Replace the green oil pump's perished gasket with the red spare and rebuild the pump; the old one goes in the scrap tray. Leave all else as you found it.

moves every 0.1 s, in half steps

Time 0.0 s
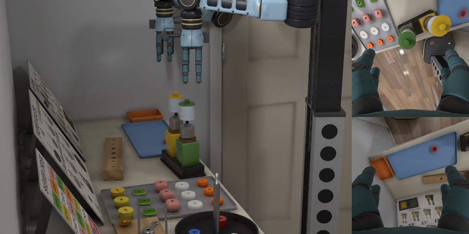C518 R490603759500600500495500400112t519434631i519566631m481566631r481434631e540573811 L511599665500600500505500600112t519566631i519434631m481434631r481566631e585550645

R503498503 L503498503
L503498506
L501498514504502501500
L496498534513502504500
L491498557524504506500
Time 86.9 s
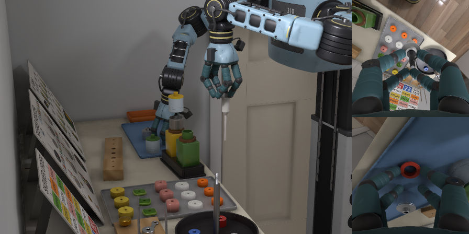C518 R487671731483598509452500412030t518477631i519523631m481520630r481480631e517579789 L528601618500600500572500430016t518517631i519485630m481492628r481506628e594562582

Ri500495499m500498500
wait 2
R500496503
R500490503
R501478501
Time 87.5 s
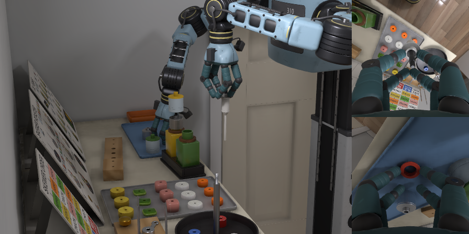C518 R487670731483598509452500412029t518477631i519523631m481519630r481482630e517579790 L528601618500600500572500430016t518517631i519485630m481492628r481506628e594562582

R501462501
R503442500
R501424501
R501400501e504458520
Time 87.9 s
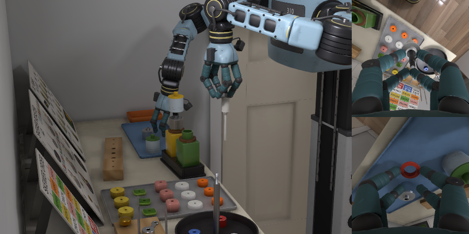C518 R487661731483598509452500412029t518477631i519523631m481519630r481482630e517576792 L528601618500600500572500430016t518517631i519485630m481492628r481506628e594562582

R501382501
R501366501
R503356500
R501352501
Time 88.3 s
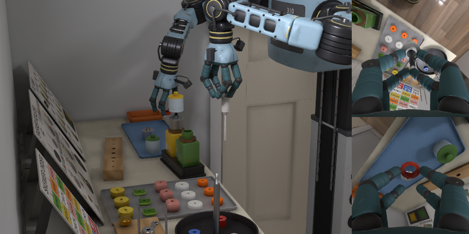C518 R487644731482598509452499412029t518477631i519523631m481519630r481482630e519569796 L528601618500600500572500430016t518517631i519485630m481492628r481506628e594562582

R501350501
R503354500e503452508 Le496500499
R504360496e500454500
R508378483501502499500e490458485
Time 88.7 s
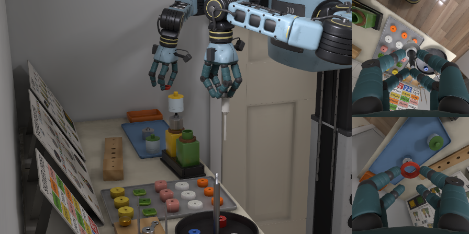C518 R487622731482598509452499412029t518477631i519523631m481518630r481482630e520562799 L528601618500600500572500430016t518517631i519485630m481492628r481506628e594562582

R513402463e477466465
R520432431501506499500e461474439
R525460403501508499500e450478416
R529480380500510500500
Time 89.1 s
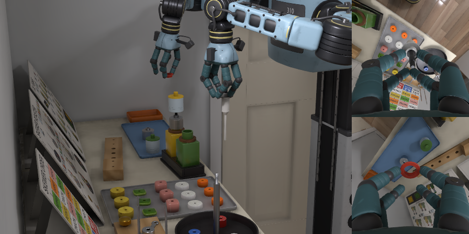C518 R490609720483598510449500414029t518477631i519523631m481519630r481482630e516557792 L528601618500600500572500430016t518517631i519485630m481492628r481506628e594562582

R535492366500510500500
R537496357499512499500
R538498356497512500500
R540498354497512500500e475496357
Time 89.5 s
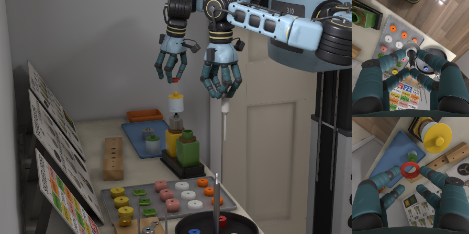C518 R495608699485598511444501417029t518477631i519523631m481519630r481482630e508556772 L528601618500600500572500430016t518517631i519485630m481492628r481506628e594562582

R540500354499512501500e487494355
R539500358499512501500e499494354
R536504364499512501500e510496362
R532516383e515508381
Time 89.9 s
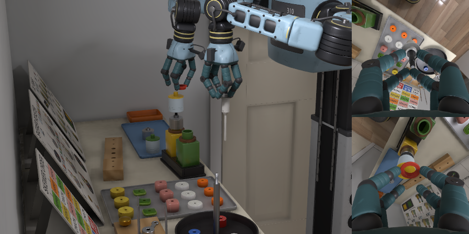C518 R500609677485598513439501421029t518477631i519523631m481519630r481482630e507555750 L528601618500600500572500430016t518517631i519485630m481492628r481506628e594562582

R526534404497506500500e518518402
R519556436
R511570464
R506570484
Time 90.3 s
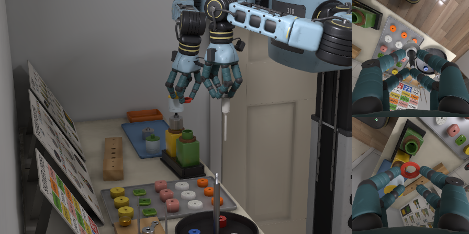C518 R504617667486598513437501422029t518477631i519523631m481519630r481482630e510558737 L528601618500600500572500430016t518517631i519485630m481492628r481506628e594562582

R503560497
R501540501
hold
R501508501499500501500
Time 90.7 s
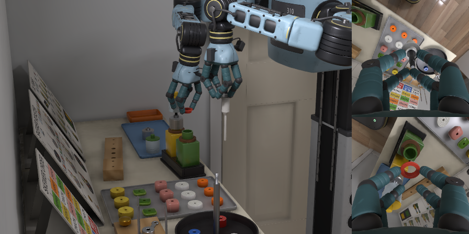C518 R504623666486598512437500422029t518477631i519523631m481519630r481482630e510562736 L528601618500600500572500430016t518517631i519485630m481492628r481506628e594562582

hold
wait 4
R500498506
hold
R502500507
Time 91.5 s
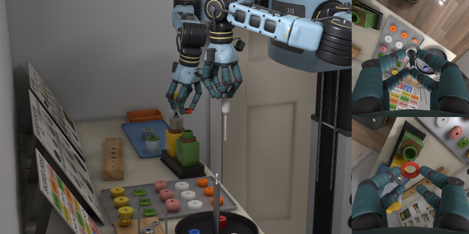C518 R503623666485598512437500422029t518477631i519523631m481519630r481482630e510562736 L528601618500600500572500430016t518517631i519485630m481492628r481506628e594562582

hold
R502500504
hold
hold
R504512501509500511500
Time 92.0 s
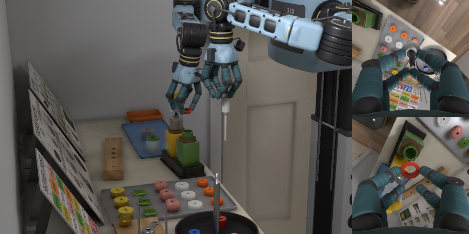C518 R503624666485598512437500422029t518477631i519523631m481519630r481482630e510562736 L528601618500600500572500430016t518517631i519485630m481492628r481506628e594562582

R507526498518500522500
R508538497525500532500
R508544494528500534500
R506542497521500528500
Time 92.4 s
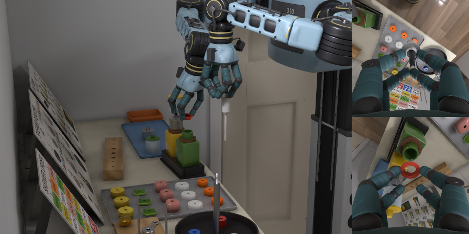C518 R504628666473594522437500422029t518477631i519523631m481519630r481482630e513563729 L528601618500600500572500430016t518517631i519485630m481492628r481506628e594562582

R504538498
R503532503
R502526504
R502518504
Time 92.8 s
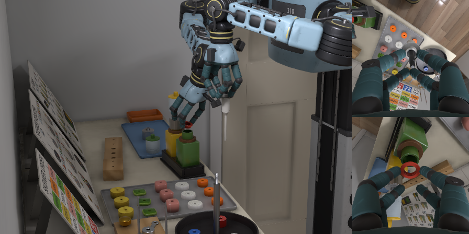C518 R504634666466590527437500422029t518477631i519523631m481519630r481482630e515566725 L528601618500600500572500430016t518517631i519485630m481492628r481506628e593562582

hold
hold
hold
hold
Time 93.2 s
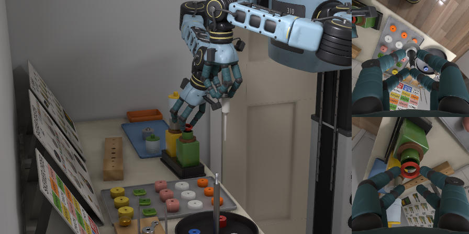C518 R504635666466590527437500422029t518477631i519523631m481519630r481482630e515566725 L528601618500600500572500430016t518517631i519485630m481492628r481506628e594562582

hold
R501502501
R504506501e504498490
R506508500
R506508500
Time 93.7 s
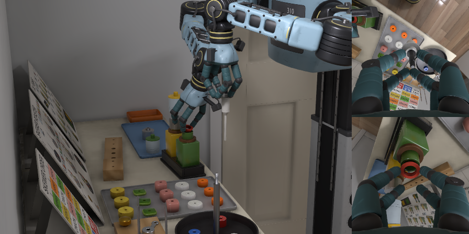C518 R504636665466590527437500422029t518477631i519523631m481519630r481482630e515566724 L528601618500600500572500430016t518517631i519485630m481492628r481506628e594562582

R506506500
R504506501499500499500
R500508503491500489500
R496510507482500478500
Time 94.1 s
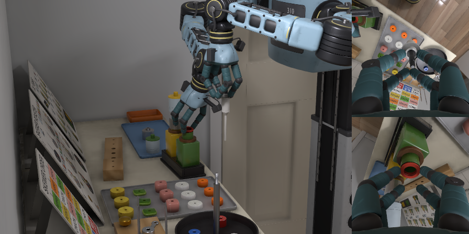C518 R505637665468591526437500422029t518477631i519523631m481519630r481482630e515567724 L528601618500600500572500430016t518517631i519485630m481492628r481506628e594562582

R493510510475500468500
R491510513472500466500
R493506510478500474500
R496504507
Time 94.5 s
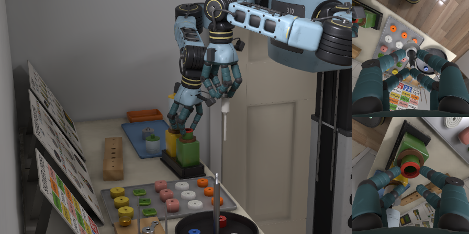C518 R504639666484598514437500422029t518477631i519523631m481519630r481482630e511569733 L528601618500600500572500430016t518517631i519485630m481492628r481506628e594562582

hold
hold
hold
hold
Rt500502500i500496499r500501500
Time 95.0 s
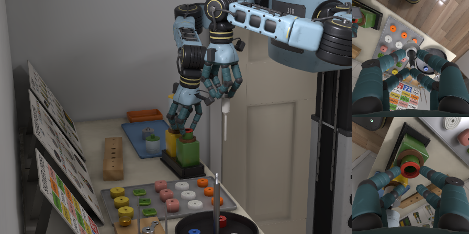C518 R504639666485598512437500422029t518477631i519523631m481519630r481482630e511569735 L528601618500600500572500430016t518517631i519485630m481492628r481506628e594562582

Rt500501500i500499500
Rt500499500i500501500m500501500r500499500
Rt500497500i500504500m500504500r500496500
Rt500495500i500505500m500506500r500494500
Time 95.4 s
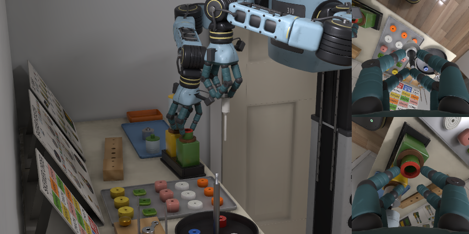C518 R504639666485598512437500422032t518476631i519524631m481520630r481481630e511569735 L528601618500600500572500430016t518517631i519485630m481492628r481506628e594562582

Rt500493500i500507500m500509501r500490501
Rt500496500i500504500m500508501r500491501
hold
R501496501i500501500
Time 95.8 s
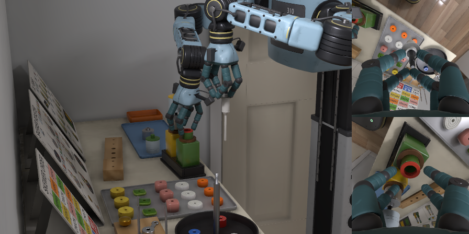C518 R504639666485598512437500422043t518470631i519529631m481529631r481471631e511569735 L528601618500600500572500430016t518517631i519485630m481492628r481506628e594562582

R501488501m500502500
R503476503
R502464504
R502452504
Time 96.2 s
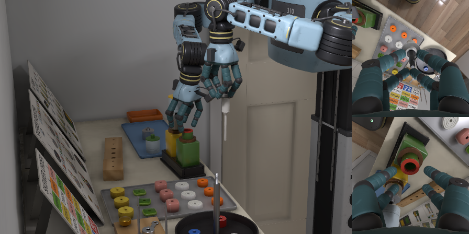C518 R504637666485598512437500422043t518470631i519530631m481530631r481471631e511568735 L528601618500600500572500430016t518517631i519485630m481492628r481506628e594562582

R502434504
R503416503e496458504
R500398506e497450506
R499386510500498500500e498442511
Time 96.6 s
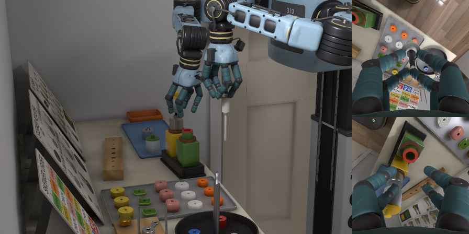C518 R504623666485598512437500422043t518470631i519530631m481530631r481471631e510563736 L528601618500600500572500430016t518517631i519485630m481492628r481506628e594562582

R492392526499492499500
R483408547499480499500
R473436576498460496500
R461462603498440496500
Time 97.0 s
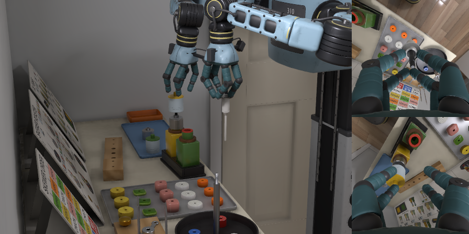C518 R501610673485598509447499415043t518470631i519530631m481530631r481471631e508556743 L528601618500600500572500430016t518517631i519485630m481492628r481506628e594562582

R455482625498420493500
R450492636498406490500
R450498642500394489500e514508655
R449502643501388487500
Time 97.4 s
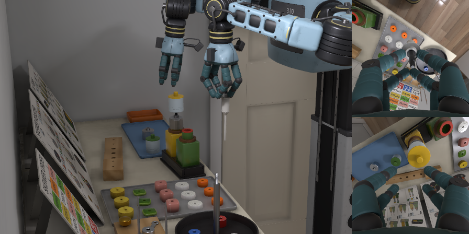C518 R494608690486599501486499401043t518470631i519530631m481530631r481471631e507557766 L528601618500600500572500430016t518517631i519485630m481492628r481506628e594562582

R447502642502382489500
R447502642505380488500
R446502644507382490500
R447502642508384491500 L502498504
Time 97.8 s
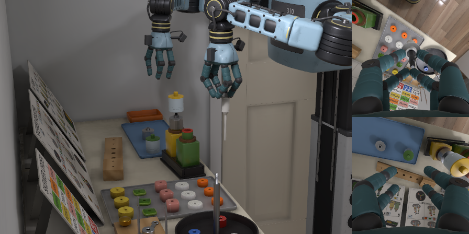C518 R484608714494600496553500415043t518470631i519530631m481530631r481471631e513559786 L528601618500600500572500430016t518517631i519485630m481492628r481506628e594562582

R447502639507392493500 L495498514
R450504636508402494500e541506565 L487498529
R455518622507418495500e533504547 L475498548
R463538605508436497500 L464498565
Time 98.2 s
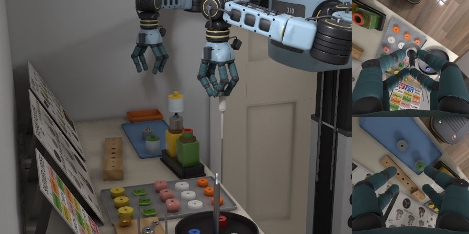C518 R476610733499600498587499452043t518470631i519530631m481530631r481471631e519560797 L526601623500600500572500430016t518517631i519485630m481492628r481506628e590562583

R473568576507458498500 L456498582e422496540
R483594547 L450496592e417488548
R492618526 L447496601e410490559
R498632511 L444496604e412492566
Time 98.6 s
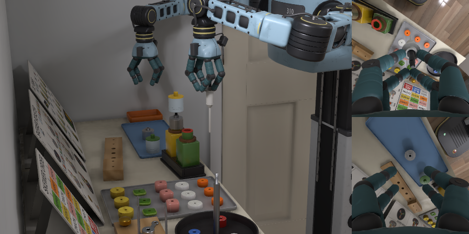C518 R473621741501600500593499464043t518470631i519530631m481530631r481471631e521563800 L519600634501600500572499430016t518517631i519485630m481492628r481506628e578561589

R502638504 L444496604
R504636501 L446496603
R506624500 L448496597
R506608500 L455496587
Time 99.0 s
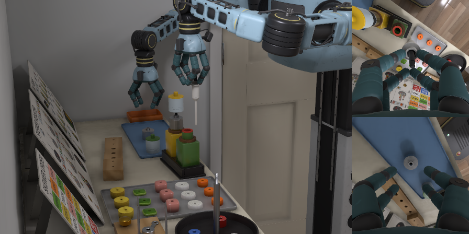C518 R473644741501600500593499464043t518470631i519530631m481530631r481471631e520569799 L508600652501600500572499430016t518517631i519485630m481492628r481506628e565560600

R504586498 L464496571
R504564498 L475498553
R506538497499500501500 L486498533
R504520498
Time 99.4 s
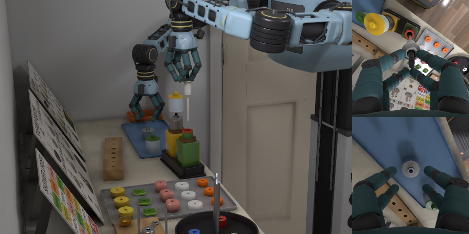C518 R473654741501600500593499464043t518470631i519530631m481530631r481471631e519573797 L504600660501600500572499430016t518517631i519485630m481492628r481506628e559560609

hold
hold
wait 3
R503498497
R504496496 L504498496
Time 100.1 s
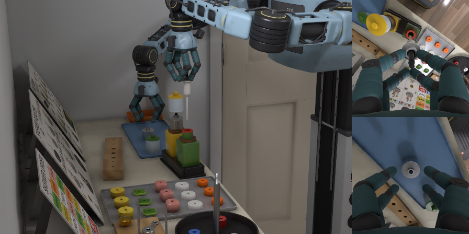C518 R473655741500600500593500464043t518470631i519530631m481530631r481471631e520573797 L504600661500600500572500430016t518517631i519485630m481492628r481506628e559560609

L504498493
R504496496
R503498497 L504500496
hold
hold
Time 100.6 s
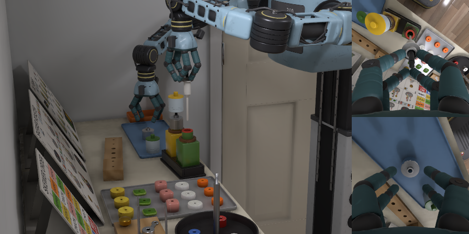C518 R473655741500600500593500464043t518470631i519530631m481530631r481471631e519573797 L504600660500600500572500430016t518517631i519485630m481492628r481506628e559560609

hold
R503512500i500499500m500499500r500501500 L503514500
R503524500t500503499i500495499m500495499r500505499 L501532501
R503542500t500501500i500499500m500499500r500501500 L501558501
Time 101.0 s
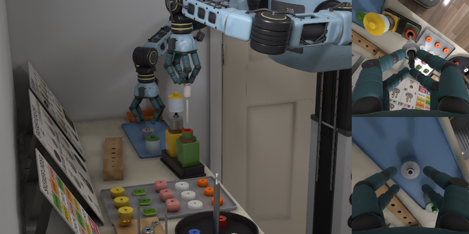C518 R473656741500600500593500464042t518471631i519529631m481529631r481472631e519574796 L504601660500600500572500430016t518517631i519485630m481492628r481506628e559560609

R503554500t500503499i500496499m500496499r500504499 L501576501e503532497
R503558500t500500501i500501500m500501500r500499500 L503592500e504538496
R503556500 L504600498e504538496
R504548498m500501501e494518483 L504596498
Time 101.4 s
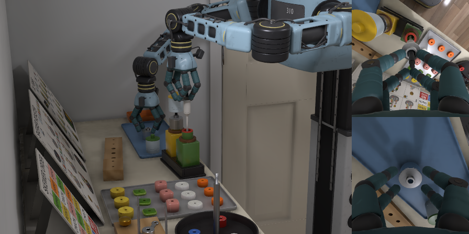C518 R473666741501600500593499464040t518472631i519528631m481528631r481473631e519577794 L503616660500600500572500430016t518517631i519485630m481492628r481506628e559566608

R503538500 L504584498
R503524500 L504570498
L504564498
L504558498
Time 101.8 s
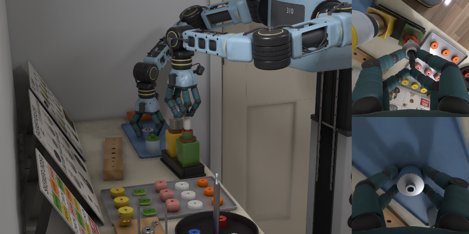C518 R473670741500600500593500464040t518472632i519528631m481528631r481472631e518578792 L503628660500600500572500430016t518517631i519485630m481492628r481506628e560570608

L503554500
L503546500
L503538500
L503530500
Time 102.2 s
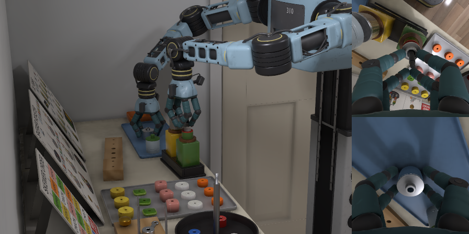C518 R473670741500600500593500464040t518472632i519528631m481528631r481472631e518579792 L503635660500600500572500430016t518517631i519485630m481492628r481506628e560574609

L503524497
hold
hold
hold
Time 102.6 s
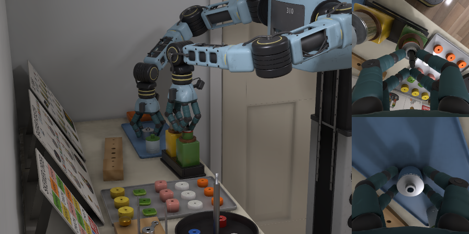C518 R473670741500600500593500464040t518472632i519528631m481528631r481472631e518579792 L503638660500600500572500430016t518517631i519485630m481492628r481506628e560575609

L503500500
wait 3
Rt500507499i500495500m500493499r500505500 Lt500496499i500505499m500501500
R503498497t500513499i500489500m500487499r500512500 Lt500499500i500502500r500499500
Ri500489501m500488500 Lt500501500i500499500m500499500r500501500
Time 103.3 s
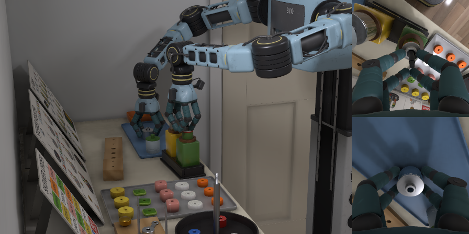C518 R473670741500600500593500464029t518478631i519524631m481523631r481477631e518579792 L503638660500600500572500430016t518517631i519485631m481492629r481506628e560575609

Rt500505500i500496500m500495500r500505500 Lt500503500i500497500m500497500r500503500
Rt500501499m500498499 Lt500505500i500495500m500495500r500506500
Rt500512495i500482493m500480492r500519493 Lt500508500i500491500m500488502r500515502
Rt500523489i500466482m500464481r500534482 Lt500505500i500493500m500487502r500514502
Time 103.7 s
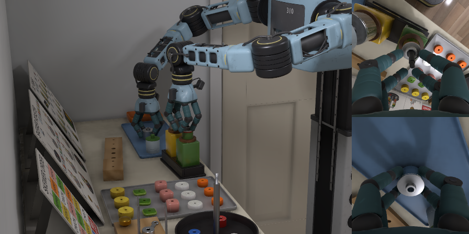C518 R473670741500600500593500464022t519482631i519520631m481520631r481481631e518579792 L503638660500600500572500430027t518523631i519480631m481486629r481513629e560576609

Rt500530484i500458472m500456470r500542471 Lr500511502
Rt500528485m500458471 Lm500494501r500507501
hold
Lm500498500
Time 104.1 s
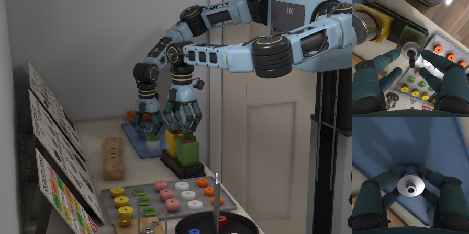C518 R473670741500600500593500464016t520485629i519518630m481518631r481483630e518579792 L503638660500600500572500430034t518525631i519475631m481477631r481524631e560575609

Rt498525486i500460473
R503496500 L504496498m500499500
R503486500 L504486498
R503472500 L504472498
R501452499 L503454500
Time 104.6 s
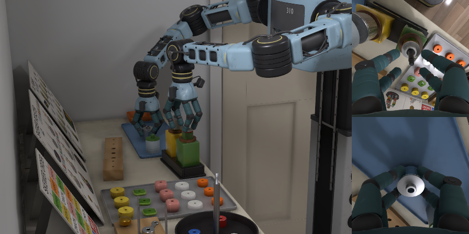C518 R473668741500600500593500464016t520485629i519518630m481518631r481483630e518578793 L504635660500600500572500430034t518525631i519475631m481475631r481525631e560575609

R501434499 L504442501499500501500
R501408499 L517440505495504506500
R503388500 L534448513489510512500
R503368500 L556470522480518522500
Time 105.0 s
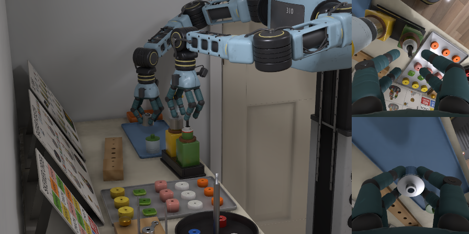C518 R473654741500600500593500464016t520485629i519518630m481518631r481483630e519574796 L506627661496600497570500428034t518525631i519475631m481475631r481525631e560571608

R504356498 L572496531472528534500
R504348498e508452518 L581516534465534544500
R503346500e505450513 L582528535464536548500
R503346500 L576538533465534549500
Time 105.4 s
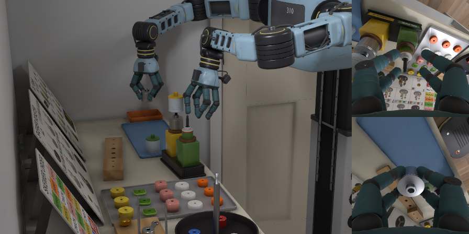C518 R473632741499600499593500464016t520486629i519517630m481518631r481483630e521567800 L517629666473594481557500418034t518525631i519475631m481475631r481525631e561570606

R504350496t498524487i501460473m501459471r501540472 L569548529468528549500
R511366480 L553554522472522551500
R518386463 L540556515472518553500e475524548
R530420432501502499500 L526554510472514556500
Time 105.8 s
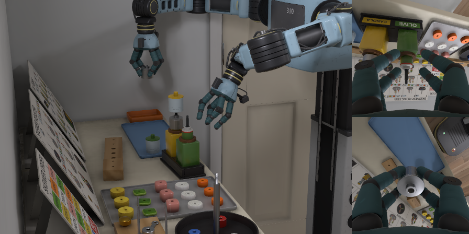C518 R475612738500600499593500464016t520486629i519517630m481518631r481483630e521561800 L524637670446579471547499412034t518525631i519475631m481475631r481525631e558573611

R542450405 L519552506474512558500
R551474381500504500500t498524488i501460473m501459471r501541472 L511552502475512559500
R557488368500504500500i501460473m501459471r501541472e453488421 L508554500475512559500
R561494360500504500500i501460473m501459471r501541472e453488410 L508556500474512560500
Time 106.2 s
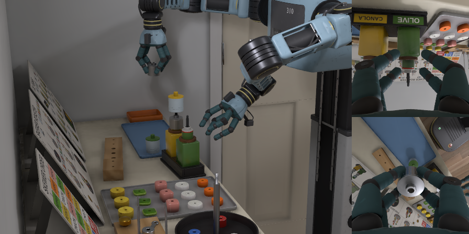C518 R481608724500600500593500462015t520486629i519517630m481518631r481483630e515559791 L524644670426558466542500409034t518525631i519475631m481475631r481525631e554579621

R563496359500504500500i501460473m501459471r501541472e455488401 L507558501475512559500
R564498357500506500500i501460473m501459471r501541472e459492394 L506556503479510555500e510576566
R563498356i502460473m502459471r502541472e465494385 L504552501483508545500e524580542
R564498355497506500500i502460473m502459471r502541472e471494378 L506536500490506529500e525562517
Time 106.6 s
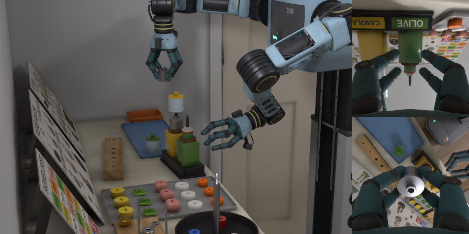C518 R491607700500600501591501460015t520486629i519517630m481518631r481483630e509557776 L524653670410527465537500407034t518525631i519475631m481475631r481525631e555590632

R564498355i502460473m502459471r502541472e480496378 L504522498494504516500
R563498356497506500500i502460473m502459471r502541472e488498372 L504508498
R560500362i502460473m502459471r502541472e498494373
R555500376t497523488i502460473m502459471r502541472e505494382
